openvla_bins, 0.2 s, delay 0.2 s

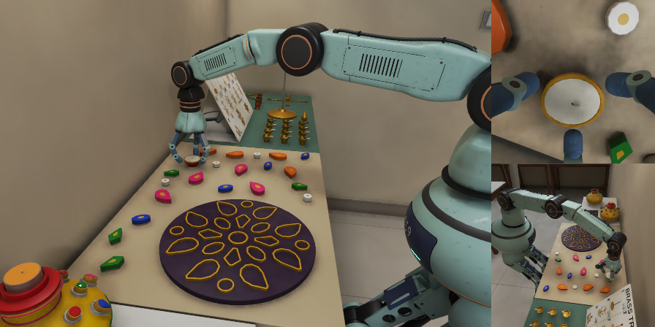R -164 -21 1020, -3 91 42, -13 41 -90, 61, tips 0 -39 146, 33 19 146, -33 19 146. Base. Camera 1209, 3 -90 -43

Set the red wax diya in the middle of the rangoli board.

128 128 128 128 128 128 118 128 128 128 128 128 128 128 128 128 128 128 128
